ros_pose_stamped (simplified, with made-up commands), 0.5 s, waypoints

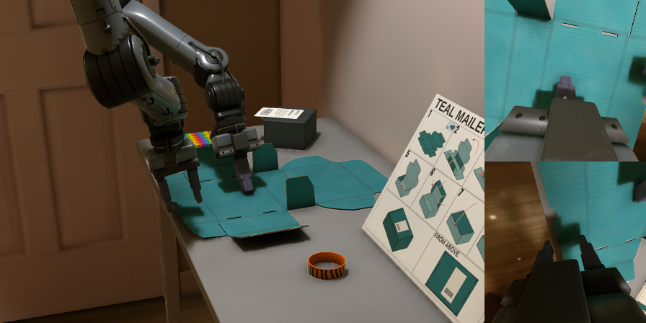R 257 -64 37, 17 1 -99, 99 1 17, 53. L 415 -2 20, 9 -44 -89, -100 -4 -8, 0. Base. Camera -63 -1580 706, 27 90 -36, 95 -30 -4
right_pose: {position: {x: 0.2566, y: -0.0641, z: 0.0369}, orientation: {x: 0.702, y: 0.707, z: 0.061, w: 0.057}}
right_gripper: {position: 0.0529}
left_pose: {position: {x: 0.4149, y: -0.0023, z: 0.0195}, orientation: {x: 0.696, y: -0.679, z: 0.193, w: 0.131}}
left_gripper: {position: 0.0000}
base: {forward: 0.0000, left: 0.0000, turn_left: 0.000}

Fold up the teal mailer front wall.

right_pose: {position: {x: 0.2601, y: -0.0497, z: 0.0249}, orientation: {x: 0.701, y: 0.708, z: 0.062, w: 0.059}}
right_gripper: {position: 0.0501}
left_pose: {position: {x: 0.4100, y: -0.0026, z: 0.0068}, orientation: {x: 0.698, y: -0.678, z: 0.189, w: 0.131}}
left_gripper: {position: 0.0002}
base: {forward: 0.0001, left: -0.0001, turn_left: 0.000}
